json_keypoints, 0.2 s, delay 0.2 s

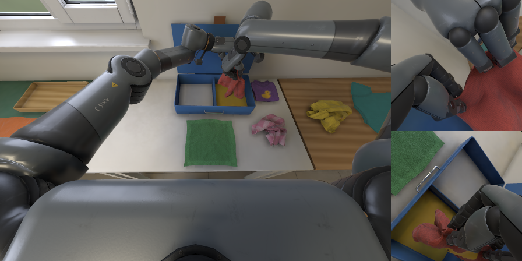R 592 -181 218, 21 -52 -83, 11 86 -50, 2, tips 15 32 125, 24 51 125, 6 51 125, -13 49 122. L 695 -176 221, 23 -52 -83, 12 86 -50, 2, tips 16 -36 124, 24 -54 126, 6 -55 126, -13 -47 120. Base. Head 0 63. Camera 113 0 625, 45 0 -89, 0 -100 0
{"right": {"points": [566.5, -119.1, 317.9, 590.4, -190.6, 223.9, 592.9, -171.7, 212.7], "thumb": [15.2, 32.4, 124.9], "index": [23.8, 50.5, 125.0], "middle": [5.6, 51.3, 125.0], "ring": [-12.7, 49.1, 121.8]}, "left": {"points": [667.8, -114.3, 319.9, 696.7, -166.8, 215.3, 694.1, -185.6, 226.4], "thumb": [15.7, -35.7, 124.4], "index": [24.0, -53.6, 125.9], "middle": [5.6, -54.8, 125.9], "ring": [-12.6, -47.3, 120.5]}, "base": [0.0, 0.0, 0.000], "head": [-0.002, 1.099]}

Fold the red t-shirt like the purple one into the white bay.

{"right": {"points": [563.9, -123.1, 289.0, 588.0, -195.2, 195.6, 590.4, -178.2, 185.3], "thumb": [21.5, 69.9, 107.8], "index": [21.8, 31.4, 116.2], "middle": [5.6, 40.8, 119.5], "ring": [-11.9, 43.0, 118.7]}, "left": {"points": [664.7, -118.8, 289.0, 693.2, -173.7, 185.7, 690.7, -190.7, 196.0], "thumb": [21.3, -70.9, 108.0], "index": [22.0, -30.9, 115.7], "middle": [5.6, -43.5, 120.0], "ring": [-12.1, -47.3, 120.4]}}
